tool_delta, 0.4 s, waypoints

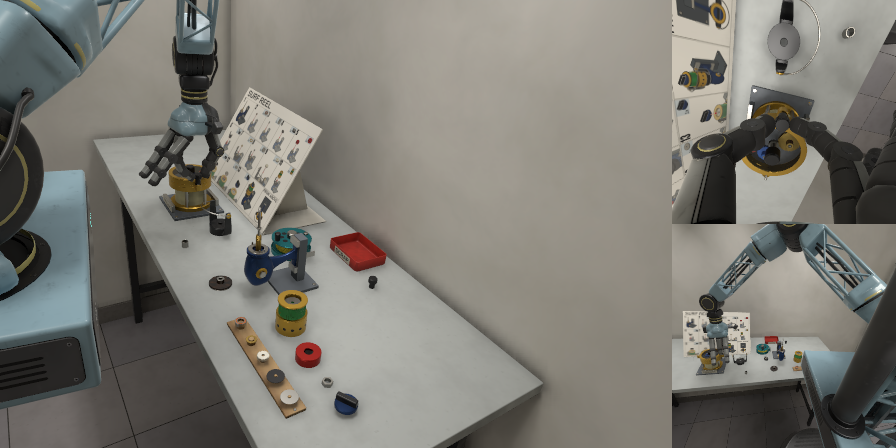R -298 477 1105, 0 100 0, -72 0 -69, 16, tips 0 -23 176, 30 124 157, 0 17 178, -30 119 162. Camera 603, 5 47 88, 99 -11 0

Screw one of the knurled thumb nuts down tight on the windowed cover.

R500499500499500592484t500510496i500487510m500485494r500491507
